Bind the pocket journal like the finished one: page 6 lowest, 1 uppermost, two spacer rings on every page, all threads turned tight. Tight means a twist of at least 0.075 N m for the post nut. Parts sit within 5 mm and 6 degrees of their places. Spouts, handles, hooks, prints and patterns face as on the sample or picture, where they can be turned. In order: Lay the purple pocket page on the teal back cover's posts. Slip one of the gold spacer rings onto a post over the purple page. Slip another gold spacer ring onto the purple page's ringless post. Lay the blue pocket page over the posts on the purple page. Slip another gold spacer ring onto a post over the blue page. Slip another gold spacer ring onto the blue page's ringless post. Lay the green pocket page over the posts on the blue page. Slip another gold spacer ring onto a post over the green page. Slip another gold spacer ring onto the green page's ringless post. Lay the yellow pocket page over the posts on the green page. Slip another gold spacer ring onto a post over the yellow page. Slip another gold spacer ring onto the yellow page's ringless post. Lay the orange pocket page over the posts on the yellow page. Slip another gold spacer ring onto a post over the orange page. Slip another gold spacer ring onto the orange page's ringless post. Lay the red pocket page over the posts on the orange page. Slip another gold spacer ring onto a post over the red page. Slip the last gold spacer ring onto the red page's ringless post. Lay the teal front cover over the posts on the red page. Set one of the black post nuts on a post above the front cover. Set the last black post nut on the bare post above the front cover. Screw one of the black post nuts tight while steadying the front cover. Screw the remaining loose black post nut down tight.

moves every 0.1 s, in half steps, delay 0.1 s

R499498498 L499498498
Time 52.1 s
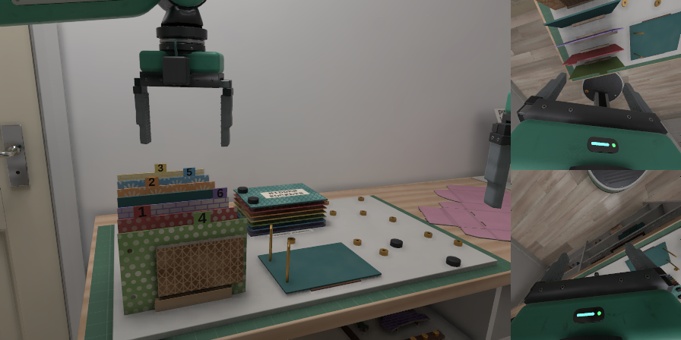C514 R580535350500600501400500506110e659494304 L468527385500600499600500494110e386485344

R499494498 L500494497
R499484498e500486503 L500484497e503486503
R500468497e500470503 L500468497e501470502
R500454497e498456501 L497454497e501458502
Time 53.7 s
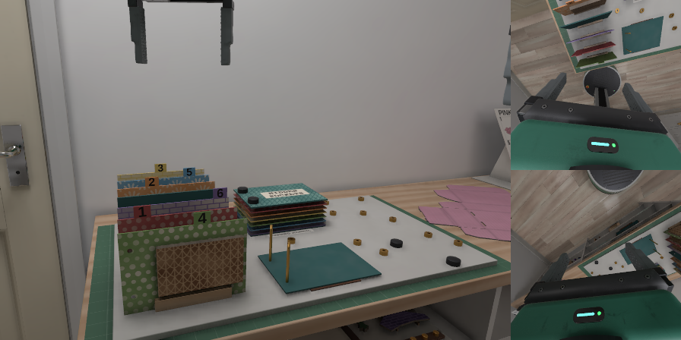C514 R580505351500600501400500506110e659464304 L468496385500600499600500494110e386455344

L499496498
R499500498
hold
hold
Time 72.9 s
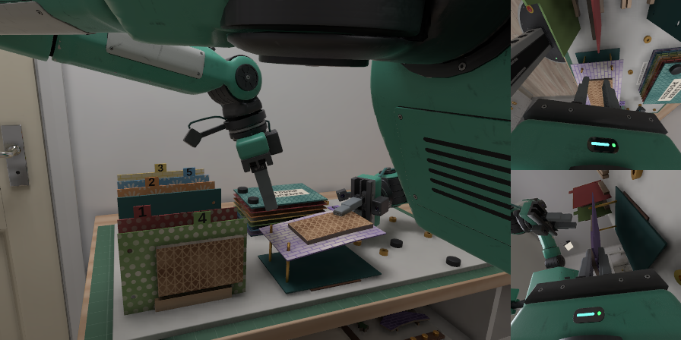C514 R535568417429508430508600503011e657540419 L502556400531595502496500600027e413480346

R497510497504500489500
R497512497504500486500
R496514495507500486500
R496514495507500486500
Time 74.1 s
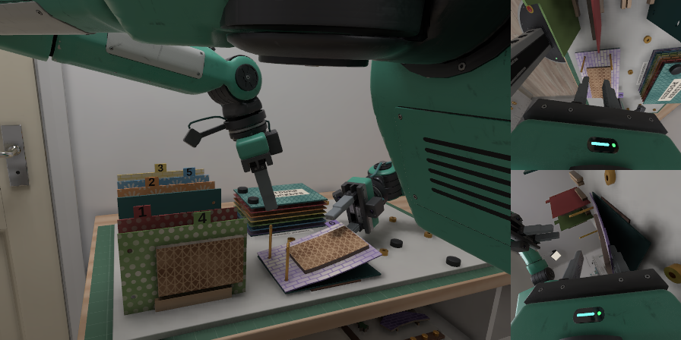C514 R533575416433528431529595511067e655534424 L502556400531595502496500600027e413480346

hold
hold
hold
hold
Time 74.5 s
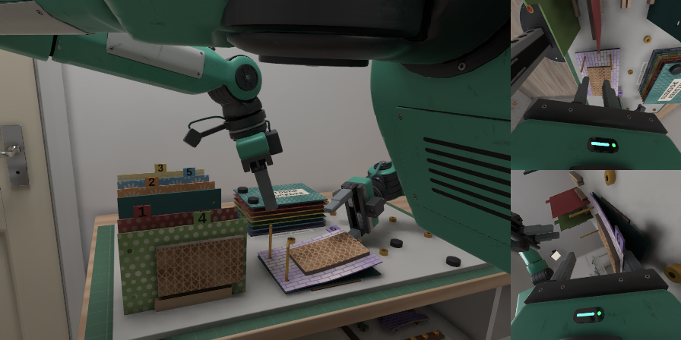C514 R533575416433528431529595511081e655534424 L502556400531595502496500600027e413480346

R508488506
R517480517 L503500500
R528470526 L506506510501504504500
R533466529 L512516526501506510500
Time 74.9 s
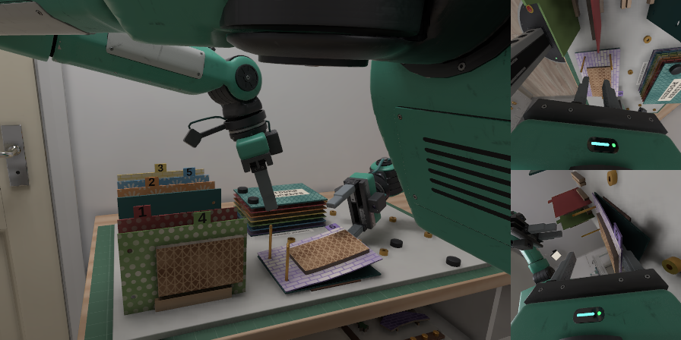C514 R536572419433528431529595511081e656533424 L502556400531595502496500600027e413480346

R534464534 L522530553500510516500
R532466531e515472508 L531542576501512520500
R528474526504498499500 L536548588501514523500
R524480519510494496460 L538550586501514523500
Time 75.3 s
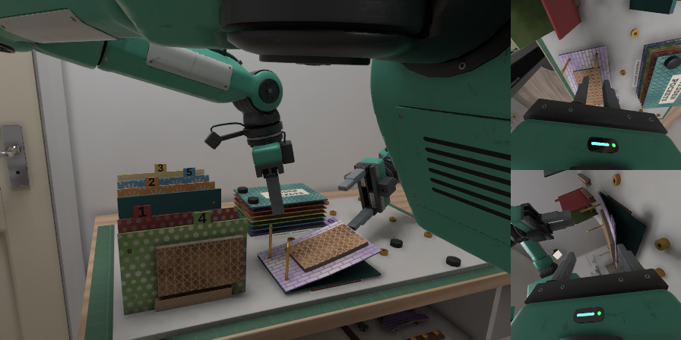C514 R543565426433529432529595512081e662526425 L508565415517598500505499600027e425481365

R522486513520488493460 L535556583503514521500
R520490511529484491460 L531558579503514521500e587524583
R523494509531480489472 L521558558502512517500e571522560
R525494510531480489500 L514554538503508513500e555522542
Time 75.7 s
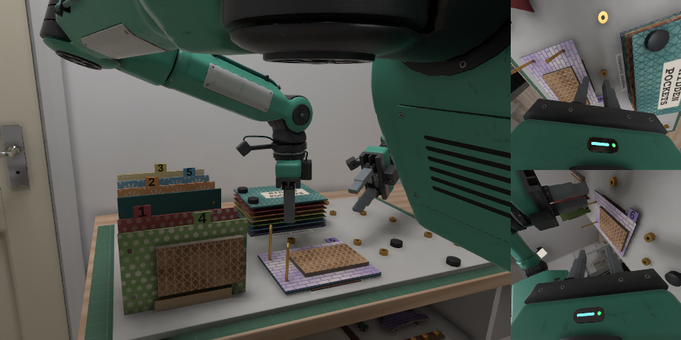C514 R547563429441542431532590528029e663521428 L514575429504600499514500599027e438485379

R526494509532480488500 L504544517
R528494508533480490500 L501530504
R528496508533482490500 L497516497
R531498508532482488500
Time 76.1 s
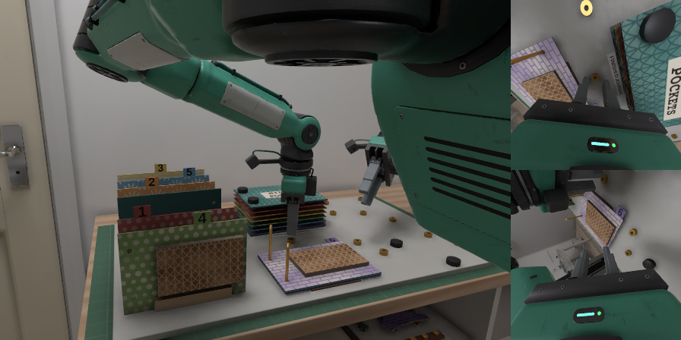C514 R554562432456564437533577555028e663512431 L516584433500600500516500599027e446489385

R531500505532480488500 L499498498
R531500505532480488500
R531504505532480488500
R531504505532482488500
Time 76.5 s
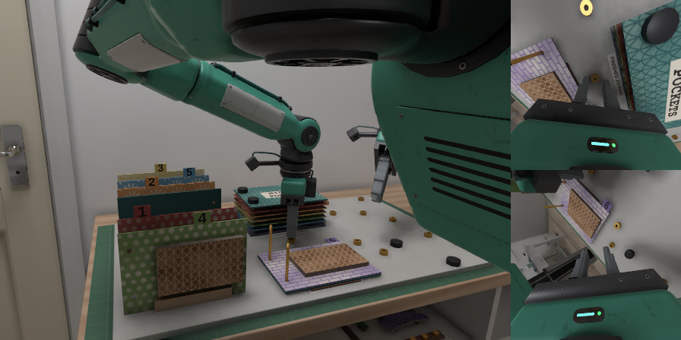C514 R559562433468579447531561573028e664507432 L516584433500600500516500599027e446489385

R532504504533480490500
R533504501533480490500
R533504501532480488500
R533506501532482488500
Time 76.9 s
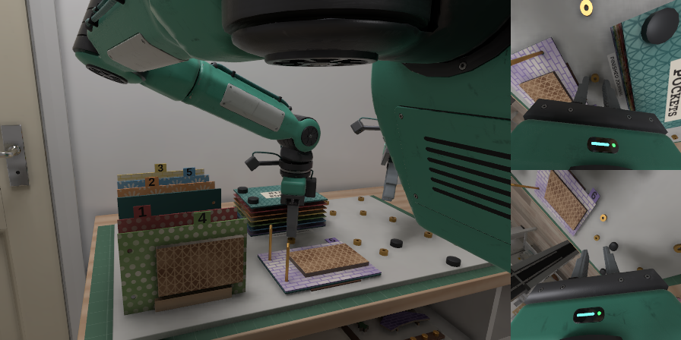C514 R567564434483592466522537590028e666501433 L516584433500600500516500599027e446489385

R530506504531482489500
R530506501532482488500
R530504501532480488500
R530504501531482489500
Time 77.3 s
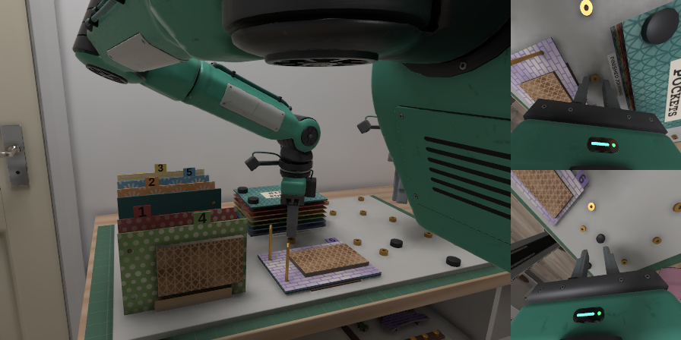C514 R573565435493598484513517598028e668499432 L516584433500600500516500599027e446489385

R527504501525486492500
R521502500519490494500
R513500500510494496500
hold
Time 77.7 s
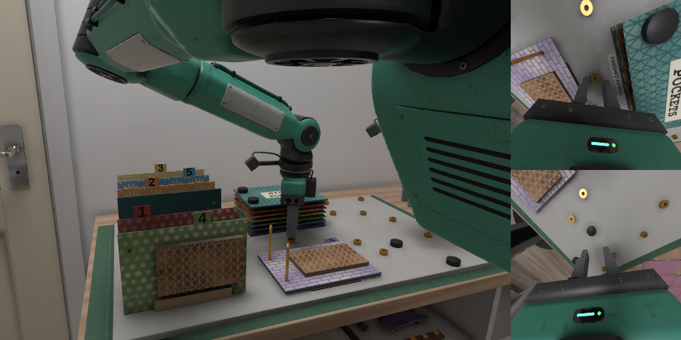C514 R578566436499600500504501600028e670497431 L516584433500600500516500599027e446489385

hold
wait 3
R497498497
hold
hold
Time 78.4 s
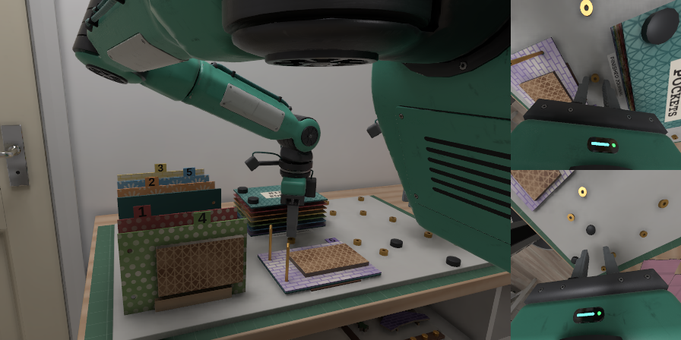C514 R578566436500600500504500600028e670497431 L516584433500600500516500599027e446489385

R499498496
hold
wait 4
L500500497
L500504497
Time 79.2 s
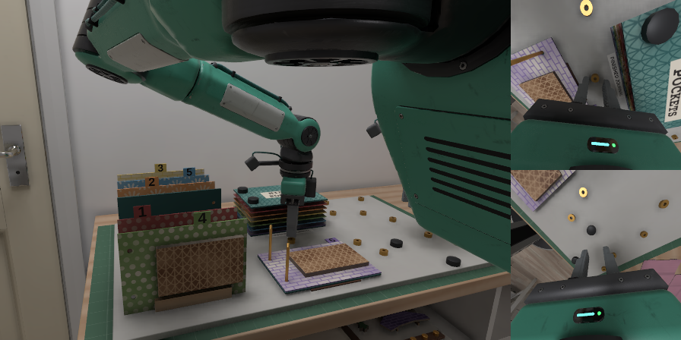C514 R578566436500600500504500600028e670497431 L516584433500600500516500599027e446489385

L499508498
L497510497
L499510496
L499508496
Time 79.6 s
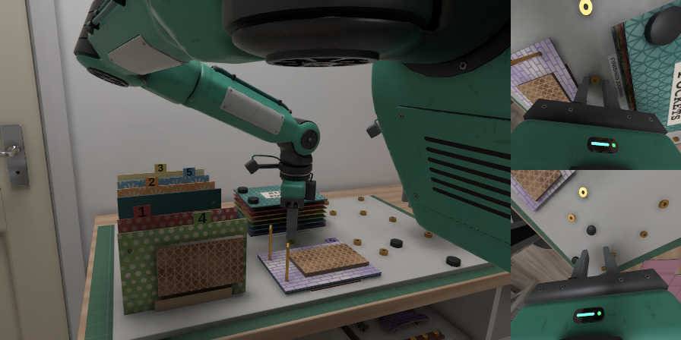C514 R578566436500600500504500600028e670497431 L515586433500600500516500599027e446490385

L499508498
L499508498
L500510497
L500510497
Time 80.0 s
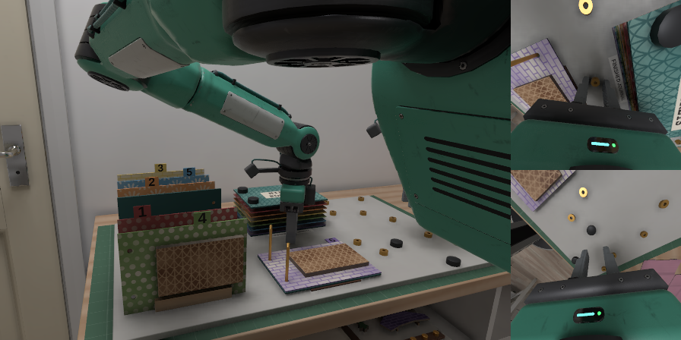C514 R578566436500600500504500600028e670497431 L515588433500600500516500599027e447492385

L499510498
L499510498
L497510497
L500498497
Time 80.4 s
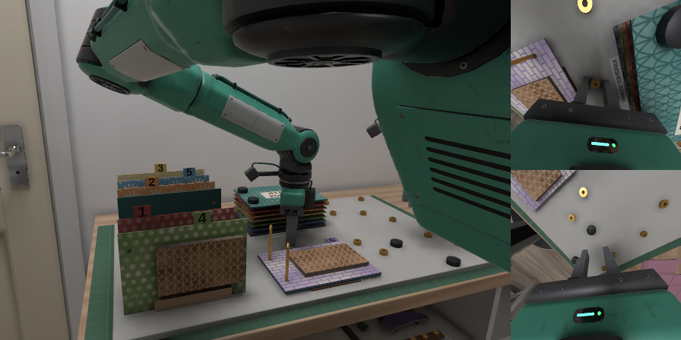C514 R578566436500600500504500600028e670497431 L515590433500600500516500599027e447493385

hold
L499498498
hold
hold
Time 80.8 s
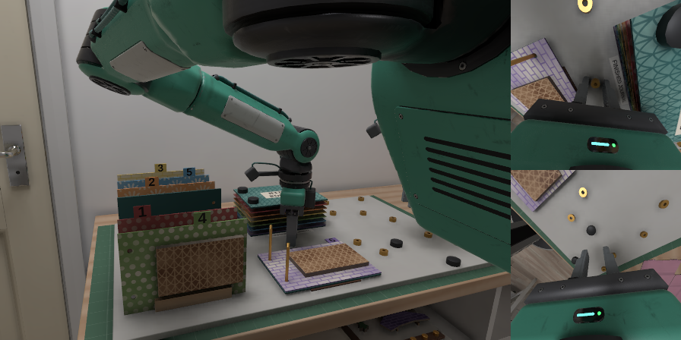C514 R578566436500600500504500600028e670497431 L515590433500600500516500599027e447493385

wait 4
L500500497500502500500
hold
hold
hold
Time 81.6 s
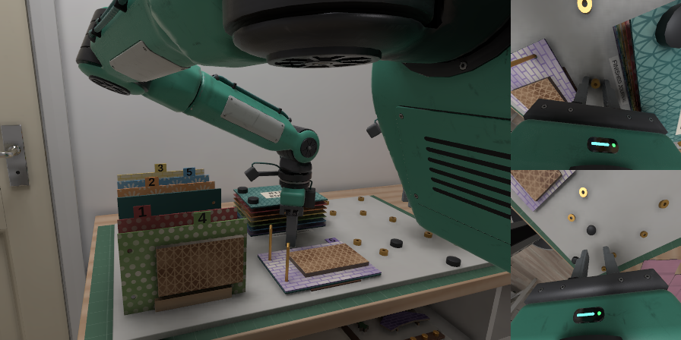C514 R578566436500600500504500600028e670497431 L515590433500600500517500599027e447493385

L500500497500500500486
hold
hold
hold
L499492498
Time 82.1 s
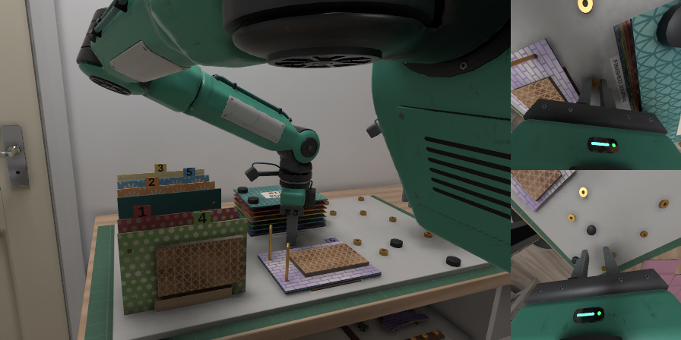C514 R578566436500600500504500600028e670497431 L515590433500600500517500599016e447493385

L499476498
L495454491
L486434475
L473426457e461452473
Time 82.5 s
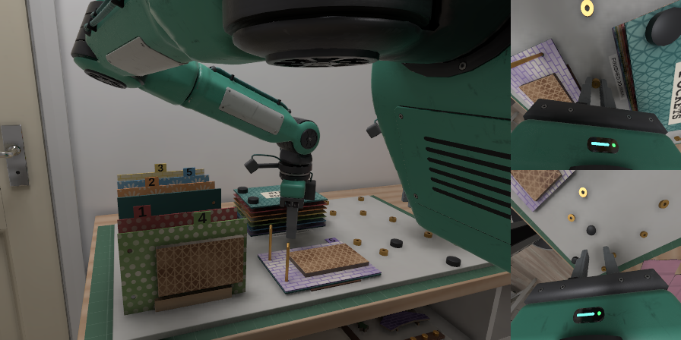C514 R578566436500600500504500600028e670497431 L514582431500600500517500599016e444489383

L460426442e448448461
Re498502501 L453432430e441452447
L449438425e441462440
L455452433e450470445
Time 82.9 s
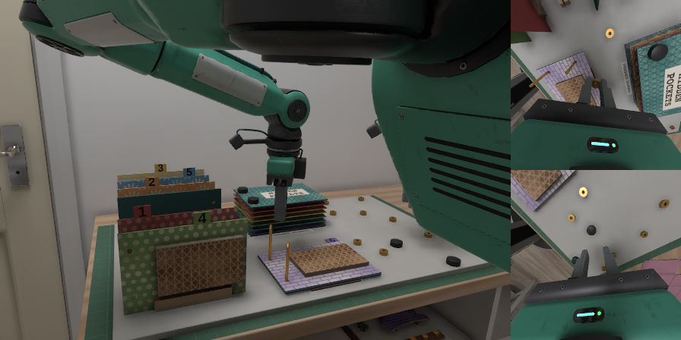C514 R578566436499600500504500600028e670498431 L505568418500600501517499599016e431478373

L462472443e459480453
L473492460
L486512478
L495516491
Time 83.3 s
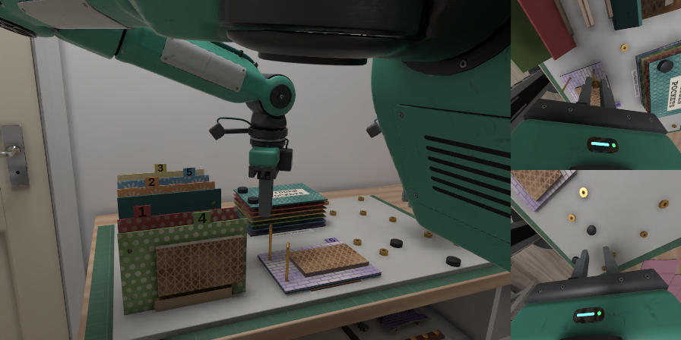C514 R578566435500600500504500600028e670497431 L500565410500600500517500599016e425476365

L499510498
hold
hold
hold
hold
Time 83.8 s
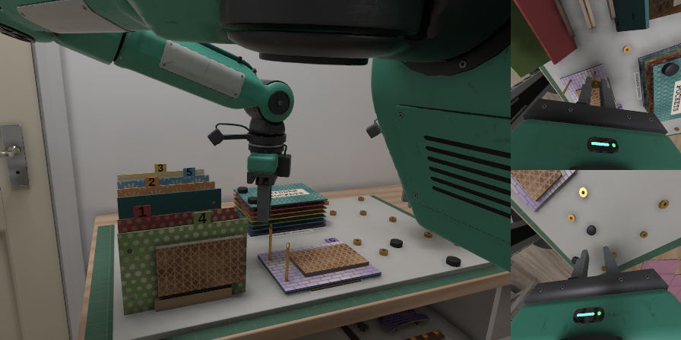C514 R578566436500600500504500600028e670497431 L499567410500600500517500599016e425477365

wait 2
L503498497
L505500496
L507502496
L509502495
L509502495
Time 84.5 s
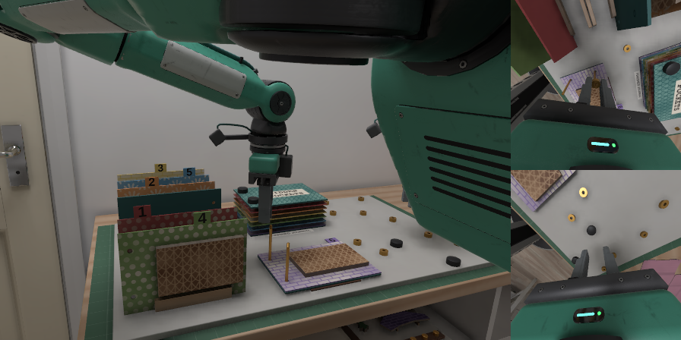C514 R578566436500600500504500600028e670497431 L500567410500600500517500599016e426477366

L509504495
L509506495
L507506496
L506506498
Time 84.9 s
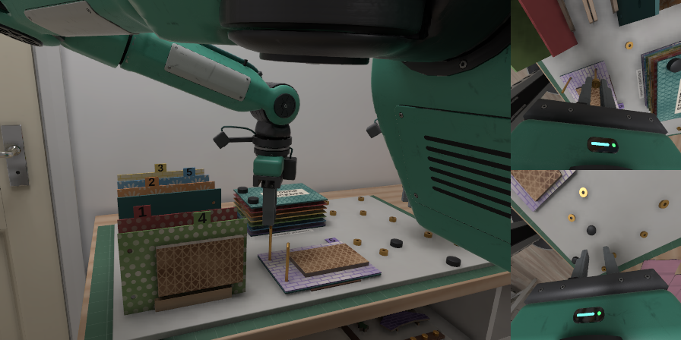C514 R578566436500600500504500600028e670497431 L502568409500600500517500599016e427478367

L503508497
L500508497
L499510498
L499510498
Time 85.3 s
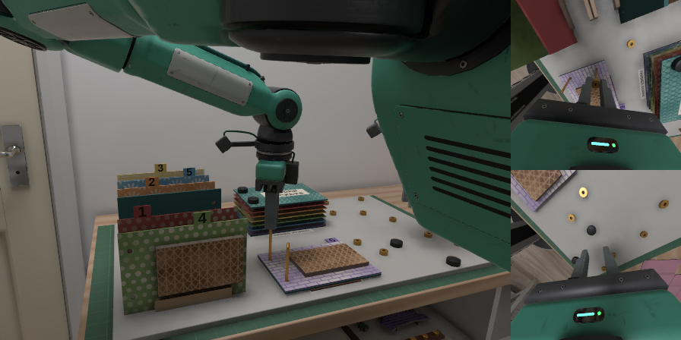C514 R578566436500600500504500600028e670497431 L503570409500600500517500599016e427480368

L500510497
L500508497
L500508497
hold
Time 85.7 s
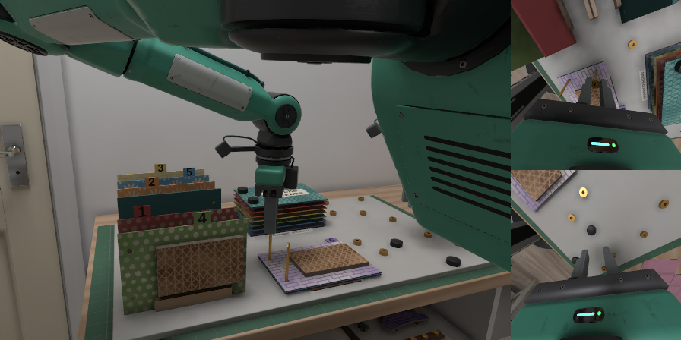C514 R578566436500600500504500600028e670497431 L503572409500600500517500599016e427481368

L500502497
hold
hold
hold
L499508498
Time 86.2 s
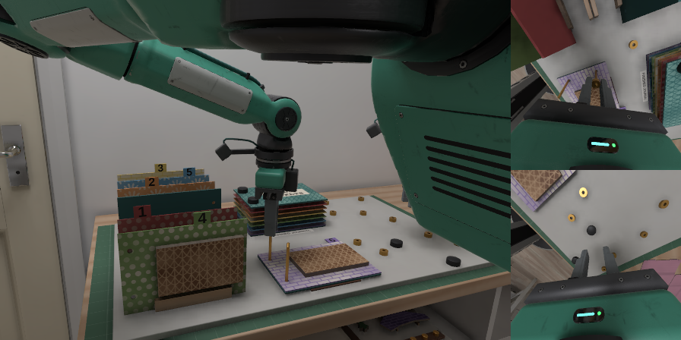C514 R578566436500600500504500600028e670497431 L503573409500600500517500599016e427481368

L499522498
L500536497
L500544497e508522509
L500546497
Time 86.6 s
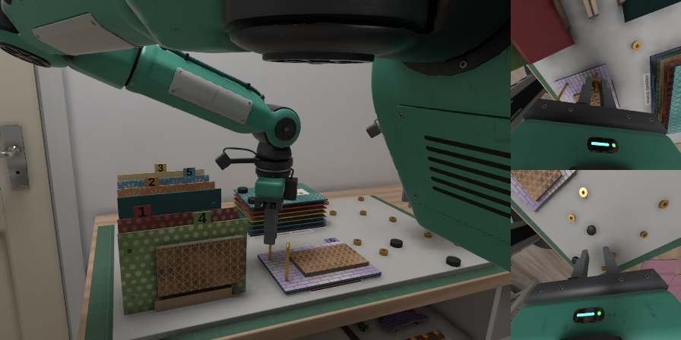C514 R578566436500600500504500600028e670497431 L503580409500600500517500599016e428485369

L500542500
L500532500
L500520497500500500512
L500508497
